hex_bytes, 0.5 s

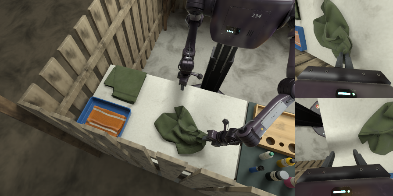R 144 1039 617, 0 100 0, -35 0 -94, 60. L 240 1076 262, -46 87 17, 82 49 -30, 6. Base. Camera 1211, -8 89 45, 100 9 0

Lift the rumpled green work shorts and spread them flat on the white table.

8008008008008008007497ECA848C56D57F1817F0C800800800
